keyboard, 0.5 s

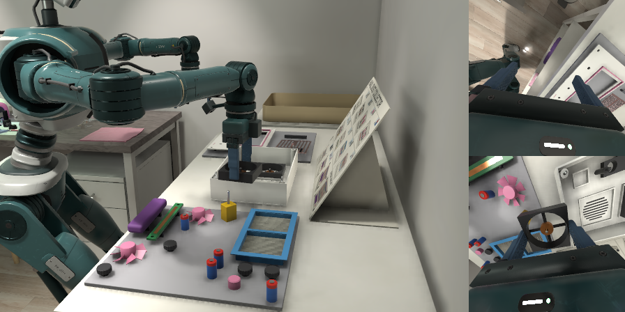R 8 349 950, -1 100 -1, 33 1 94, 79. L -159 329 1576, 0 100 -1, 100 0 10, 110. Base. Camera 462, -1 32 95, 100 2 0

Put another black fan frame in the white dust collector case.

R> d49 f26 w99 q5 x10
